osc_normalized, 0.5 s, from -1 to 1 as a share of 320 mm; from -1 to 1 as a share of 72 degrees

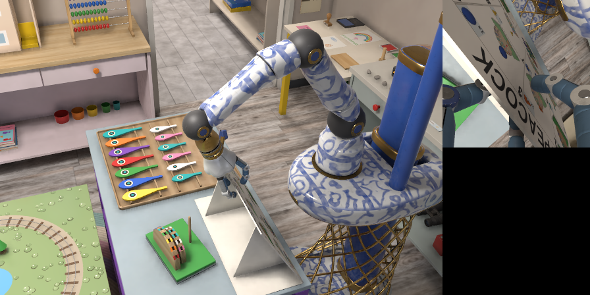R 443 61 234, -41 1 -91, -44 87 20, 37, tips 0 -26 147, 23 13 147, -23 14 147. Base. Camera 836 960 1140, -29 -73 -62, -94 35 2

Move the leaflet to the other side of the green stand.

[0.000, 0.000, 0.000, 0.000, 0.000, 0.000, 0.74, 0.000, 0.024, 0.000, -0.019, -0.011, 0.000, 0.022, -0.013, 0.000, 0.000, 0.000, 0.000]
